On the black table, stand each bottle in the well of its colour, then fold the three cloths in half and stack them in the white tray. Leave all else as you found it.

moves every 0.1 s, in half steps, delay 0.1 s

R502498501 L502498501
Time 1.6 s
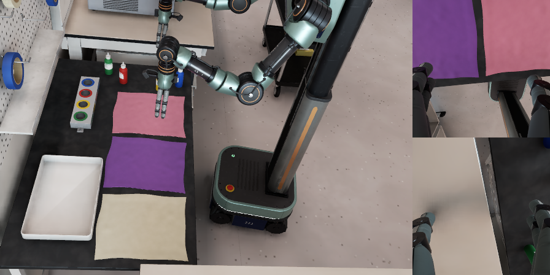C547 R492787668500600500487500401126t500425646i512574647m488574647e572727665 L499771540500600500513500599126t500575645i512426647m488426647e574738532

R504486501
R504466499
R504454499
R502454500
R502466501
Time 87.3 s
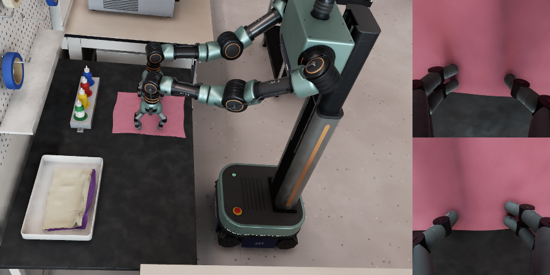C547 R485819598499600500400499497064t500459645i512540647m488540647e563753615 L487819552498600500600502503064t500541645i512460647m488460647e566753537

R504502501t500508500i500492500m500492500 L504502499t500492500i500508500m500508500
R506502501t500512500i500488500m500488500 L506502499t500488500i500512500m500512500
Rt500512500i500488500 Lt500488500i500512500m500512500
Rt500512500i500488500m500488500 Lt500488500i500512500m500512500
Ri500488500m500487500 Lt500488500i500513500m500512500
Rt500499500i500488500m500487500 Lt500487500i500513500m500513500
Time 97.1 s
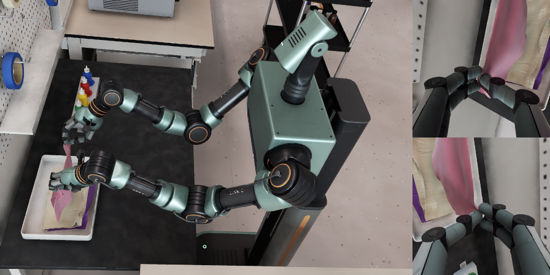C547 R422772482441578479420440505000t500492643i512505646m488505645e530762501 L424772436440577521580558516000t500507644i512493645m488493646e533762422

R426508493521502511500 L425510497468498512500
R439528494517502512500 L436530497474500512500
R458550498509502510500 L456552498486500510500
R490562500497502507500 L489562496499498506500
R519558502491500504500 L518558498512500505500
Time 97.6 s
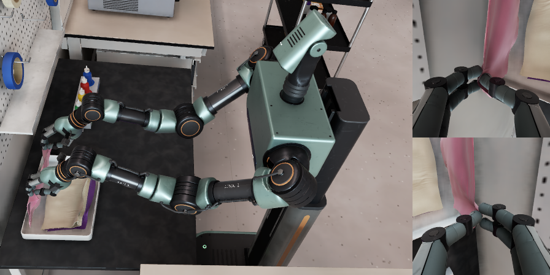C547 R406780481434574491426433498000t500492643i512505646m488505645e522753500 L407781435433574505575567503000t500506644i512493645m488493646e524753423

R544550504486500501500 L543550498519500504500
R554536504482500500500 L553536500523500501500
R556532503479500499500 L558532501527500500500
R556536503479500499500 L556536501527500500500
R552540504477500497500 L553542500525500500500
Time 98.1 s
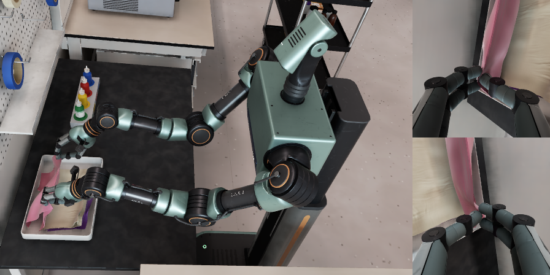C547 R417792482433572480426433508000t500492643i512505646m488505645e533765502 L419792435432571518574566516000t500506644i512493645m488493646e535765421

R552544504475500498500 L551542500525500500500
R550544504477498497500 L551544500524502498500
R550544504479498497500 L551544500522502499500
R544540504483500498500 L545540500516500500500
R537534501489500498500 L537534499510500500500
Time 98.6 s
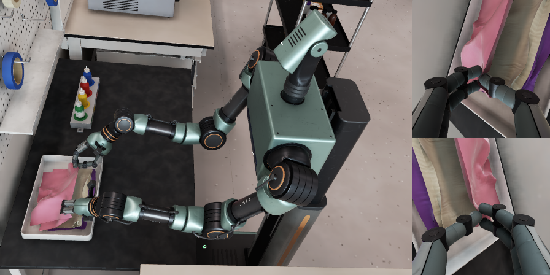C547 R430804482435568466424438521000t500492643i512505646m488505645e546775507 L432804436433566533574561529000t500506644i512493645m488493646e549775416

R523518501 L523520501
R508504500498500500500
hold
hold
hold
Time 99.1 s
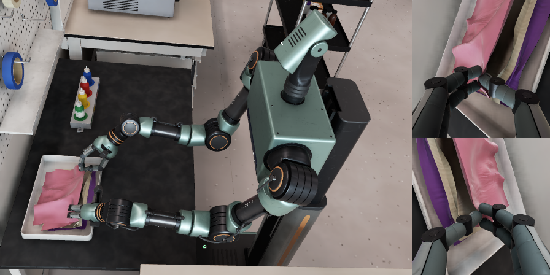C547 R434808482435567463424439523000t500492643i512505646m488505645e551777509 L435808436433565535574559531000t500506644i512493645m488493646e554777415

hold
R502496501
R502494501
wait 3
R502498500t500503499i500496498m500500499 Lt500497499i500503499m500503499
Rt500496501i500504500m500506501 Lt500504500i500496500m500496500
Rt500489502i500512501m500513502 Lt500512502i500489501m500490501
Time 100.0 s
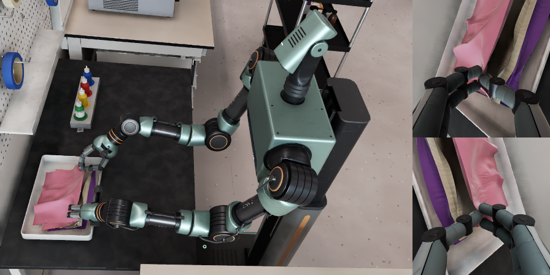C547 R434807482435567463424439523000t500492643i512505646m488505645e551777509 L435808436433565535574559531000t500507644i512493645m488493646e554777415

Rt500487502i500515501m500514502 Lt500514502i500487501m500488501
hold
hold
hold
hold
R507488504 L507488496
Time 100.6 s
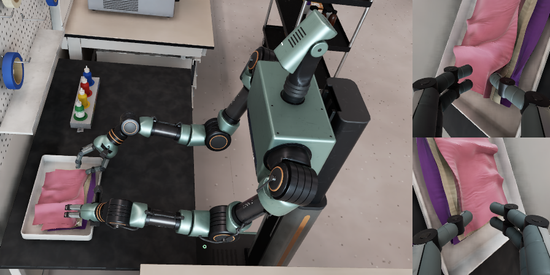C547 R434807482435567463424439523024t500479646i512520647m488520647e551777509 L435808436433565535574559531024t500521646i512480646m488481647e554777415

R519468510 L519468491
R526454514503498495500 L527454485495502495500
R527450518509498487500 L528450481489502486500
R519458518514496482500 L520458481485504481500
R510472514518496479500 L510472483482504477500
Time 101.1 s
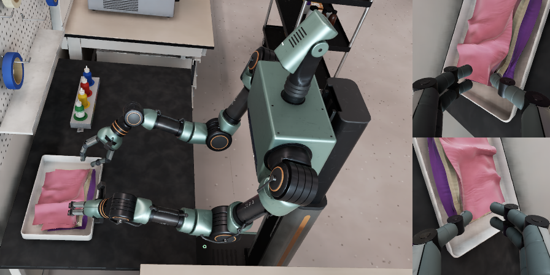C547 R439798486439572466421442520024t500479646i512520647m488520647e552778509 L440799432437571532578557527024t500521646i512480646m488480647e555778415

R505482511522496478500 L505480485480504476500
R505484511522496478500 L505484485480504476500
R507484511520496479500 L506482484480504478500
R507484511519496477500 L507484486480504478500
R505484511519496477500 L507484488480504478500
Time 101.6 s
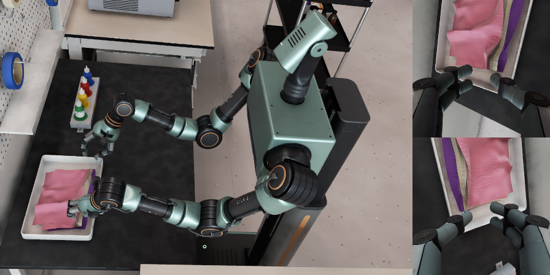C547 R440794489456587478410457507024t500479646i512520647m488520647e542772506 L442795428455587521589543515024t500521646i512480646m488480647e544772417

R505484511520498479500 L505484488480504476500
R505484511520498479500 L505484486480504476500
R504484509520496479500 L505484486480504478500
R504486509518496481500 L505486488483504481500
R506490507513498487500 L504488491488504484500
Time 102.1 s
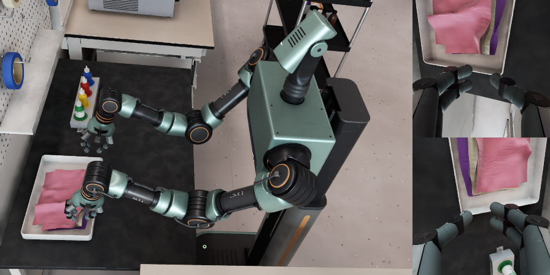C547 R441791492475596493403475498024t500479646i512520647m488520647e531764504 L443792424474596506597526506024t500521646i512480646m488480647e534764419

R505492503508498492500 L505492495493502489500
R502494501503500495500 L503494497
hold
hold
hold
